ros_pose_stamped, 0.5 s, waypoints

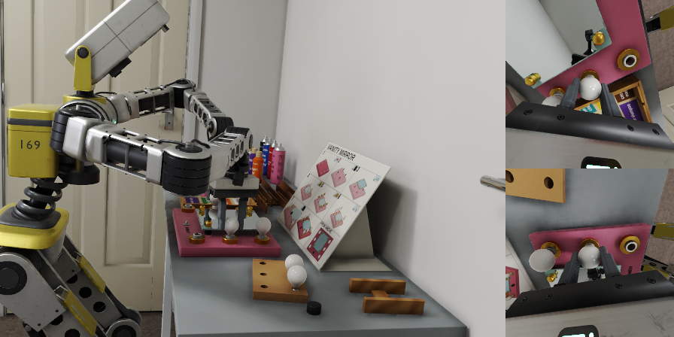R 407 -165 72, 0 0 -100, -99 -16 0, 37. L 404 99 72, 0 0 -100, -75 66 0, 37. Base. Camera 205 -1303 430, 21 96 -18, 98 -19 8
right_pose: {position: {x: 0.4075, y: -0.1651, z: 0.0723}, orientation: {x: 0.762, y: -0.647, z: 0.000, w: 0.002}}
right_gripper: {position: 0.0367}
left_pose: {position: {x: 0.4038, y: 0.0986, z: 0.0722}, orientation: {x: 0.409, y: -0.912, z: 0.000, w: 0.001}}
left_gripper: {position: 0.0365}
base: {forward: 0.0000, left: 0.0000, turn_left: 0.000}

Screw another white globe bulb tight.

right_pose: {position: {x: 0.4074, y: -0.1646, z: 0.0733}, orientation: {x: 0.634, y: -0.774, z: 0.001, w: 0.000}}
right_gripper: {position: 0.0346}
left_pose: {position: {x: 0.4038, y: 0.0984, z: 0.0723}, orientation: {x: 0.405, y: -0.914, z: 0.000, w: 0.001}}
left_gripper: {position: 0.0345}
base: {forward: 0.0002, left: 0.0000, turn_left: 0.000}
